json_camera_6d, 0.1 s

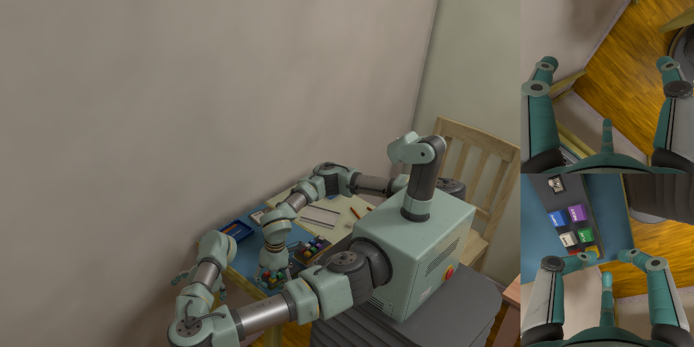R 38 331 1596, -2 81 59, -9 59 -80, 35, tips 0 -25 144, 22 13 147, -23 13 146. L -180 353 1445, -31 71 63, 88 -4 48, 142, tips 0 82 147, 71 -41 147, -71 -41 147. Base. Camera 1211, 2 -83 -56
{"right": {"position": [0.038, 0.331, 1.596], "rotation": [0.996, 0.069, -0.060, -0.089, 0.589, -0.803], "gripper": 0.035, "thumb": [0.000, -0.025, 0.144], "index": [0.022, 0.013, 0.147], "middle": [-0.023, 0.013, 0.146]}, "left": {"position": [-0.180, 0.353, 1.445], "rotation": [-0.362, -0.706, 0.609, 0.878, -0.039, 0.477], "gripper": 0.142, "thumb": [0.000, 0.082, 0.147], "index": [0.071, -0.041, 0.147], "middle": [-0.071, -0.041, 0.147]}, "base": [0.000, 0.000, 0.000]}

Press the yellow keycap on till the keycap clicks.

{"right": {"position": [0.038, 0.332, 1.595], "rotation": [0.997, 0.058, -0.058, -0.080, 0.559, -0.825], "gripper": 0.036, "thumb": [0.000, -0.027, 0.148], "index": [0.022, 0.012, 0.146], "middle": [-0.022, 0.012, 0.147]}, "left": {"position": [-0.181, 0.354, 1.445], "rotation": [-0.362, -0.705, 0.610, 0.878, -0.039, 0.476], "gripper": 0.142, "thumb": [0.000, 0.082, 0.147], "index": [0.071, -0.041, 0.147], "middle": [-0.071, -0.041, 0.147]}, "base": [0.000, 0.000, 0.000]}
